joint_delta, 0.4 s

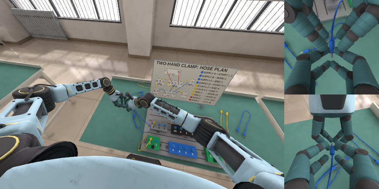R joints 44 4 -76 74 55 -41 75, 450 191 168, 17 69 -71, 97 -25 0, 13, tips 19 -15 131, 19 15 131, -19 15 131, -19 -15 131. L joints 61 52 -91 77 111 -60 -3, 461 227 133, -13 -48 -87, -97 26 0, 6, tips 19 11 129, 19 -11 130, -19 -8 129, -19 3 129. Torso joints 887. Base. Camera 127 16 766, 58 11 -81, 18 -98 0

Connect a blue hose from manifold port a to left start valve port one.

R499497499496497502501492t500504500i500496500m500496500r500505500 L500500500499501500499494t500484493i500524486m500523487r500479486 B500500500
